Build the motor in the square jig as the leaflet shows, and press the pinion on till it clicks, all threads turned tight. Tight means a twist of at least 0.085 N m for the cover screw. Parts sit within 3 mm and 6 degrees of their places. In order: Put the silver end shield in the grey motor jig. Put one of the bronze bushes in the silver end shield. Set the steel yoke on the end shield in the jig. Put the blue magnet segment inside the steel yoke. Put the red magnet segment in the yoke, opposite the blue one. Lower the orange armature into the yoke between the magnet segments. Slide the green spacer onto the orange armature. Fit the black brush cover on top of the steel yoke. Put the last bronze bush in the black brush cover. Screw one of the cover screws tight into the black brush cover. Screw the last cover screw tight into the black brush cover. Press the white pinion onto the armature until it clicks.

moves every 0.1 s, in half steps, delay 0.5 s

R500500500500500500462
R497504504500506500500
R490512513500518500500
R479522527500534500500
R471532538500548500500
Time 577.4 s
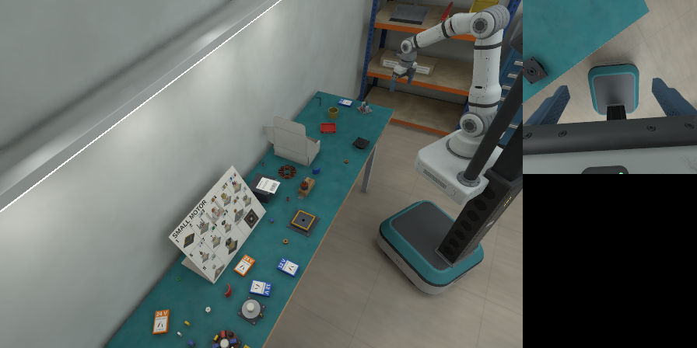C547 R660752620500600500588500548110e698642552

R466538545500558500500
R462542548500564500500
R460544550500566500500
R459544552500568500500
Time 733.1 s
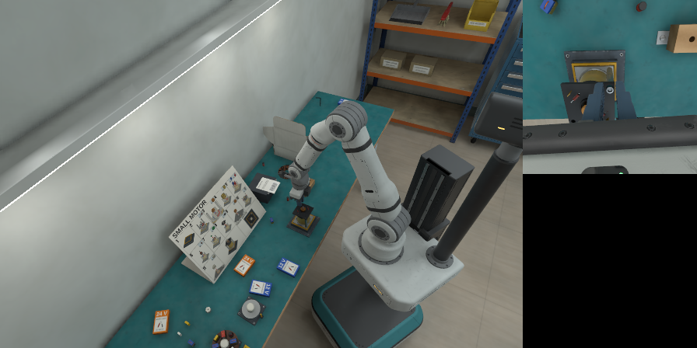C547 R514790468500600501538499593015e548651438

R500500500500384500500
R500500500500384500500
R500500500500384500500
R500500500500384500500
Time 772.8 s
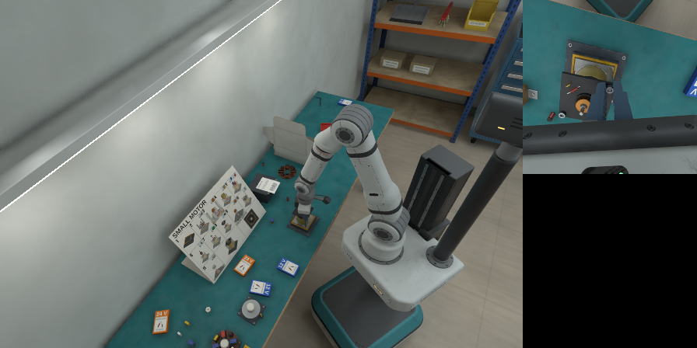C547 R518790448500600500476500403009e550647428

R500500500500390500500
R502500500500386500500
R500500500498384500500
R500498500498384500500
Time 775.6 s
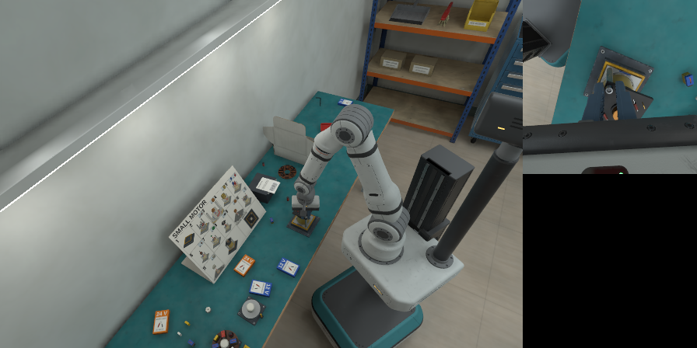C547 R518790448500600500400500499015e550647428

hold
hold
hold
hold
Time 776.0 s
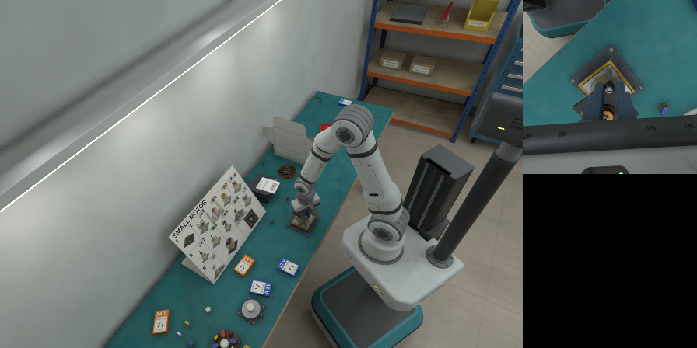C547 R518790448500600500409500458015e550646428

hold
R498500500500508500500
R498500500500546500500
R498500500500588500500
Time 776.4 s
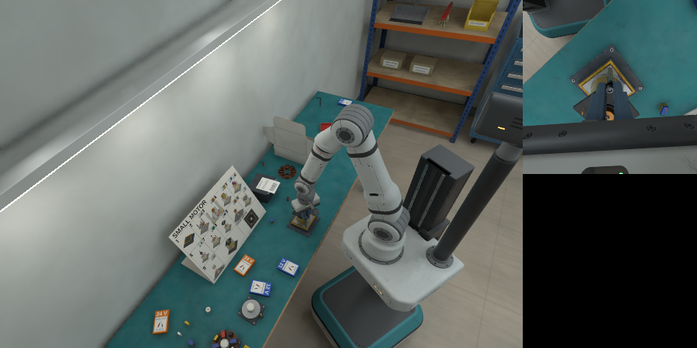C547 R518790448500600500409500458009e550647428

R498500500500612500500
R498500500502618500500
R500500500502618500500
R500500500500616500500
R500500500500616500500
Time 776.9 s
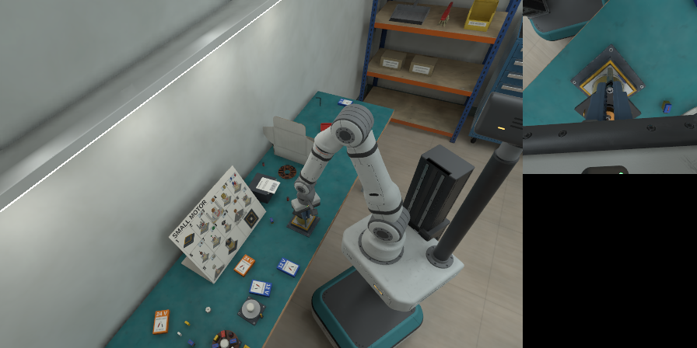C547 R518790448500600500405500469008e550647428

R500500500500616500500
R500498500502616500500
R500498500502616500500
R500498500500616500500
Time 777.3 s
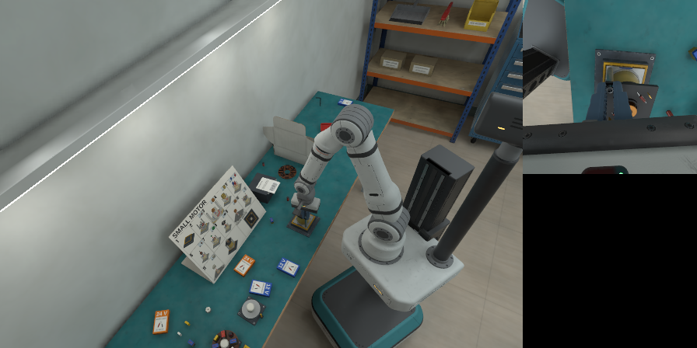C547 R518790448500600500412500548008e550647428

R500498498500616500500
R500498498500616500500
R500498498500616500500
R500498498500616500500
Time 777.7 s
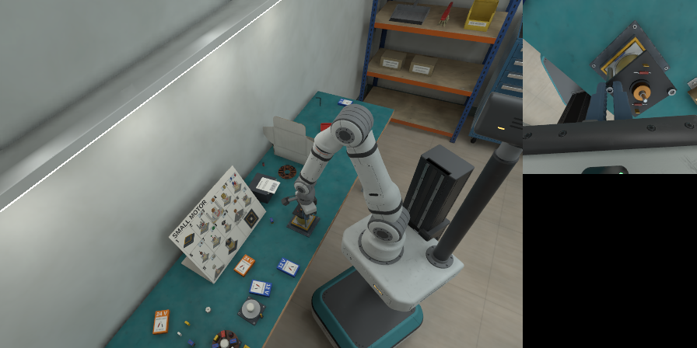C547 R518790448500600500476500597008e550647428

R500498498500616500500
R500498498500616500500
R500498498500616500500
R500498498500616500500
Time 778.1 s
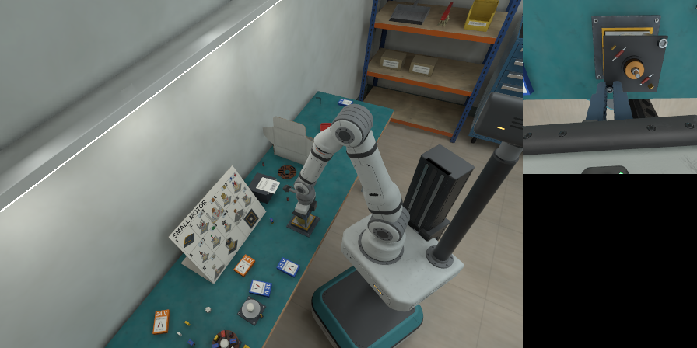C547 R518790448500600500555500583008e549647428

R500498498500616500500
R500498500500616500500
R500498500500616500500
R500498500502616500500
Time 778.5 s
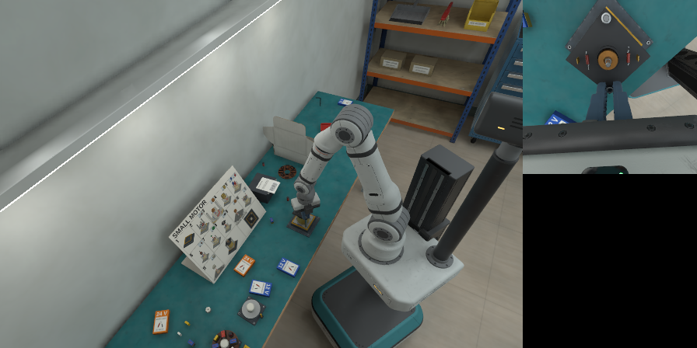C547 R518790448500600500599500516008e550647428

R500498500502616500500
R500498500500618500500
R500498500500610500500
R502500500500572500500
